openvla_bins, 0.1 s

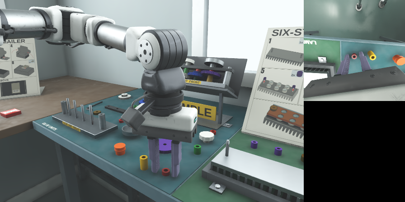R 26 129 427, 4 95 30, -92 -8 38, 30. Base. Camera 269, -4 -95 -30

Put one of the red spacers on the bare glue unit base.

128 128 128 128 128 128 5 128 128 128
